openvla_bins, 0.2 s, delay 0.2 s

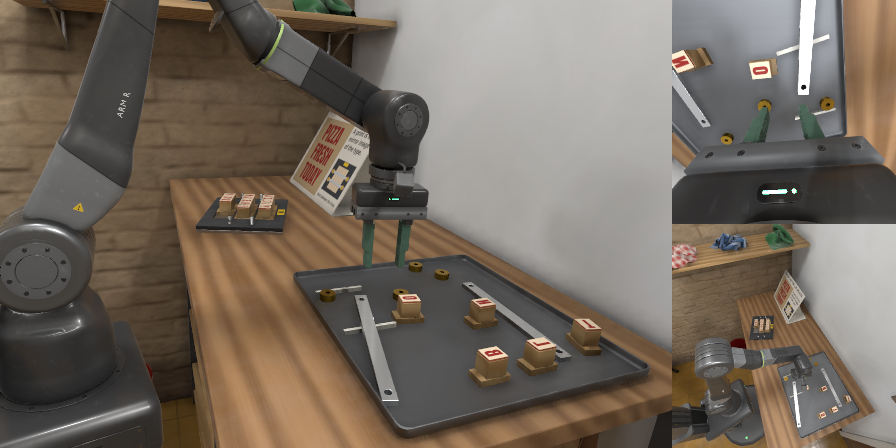R 77 56 754, -5 95 31, -99 0 -17, 43. Base. Camera 365, 5 -95 -31

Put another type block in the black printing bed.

136 132 118 128 128 128 99 128 128 128
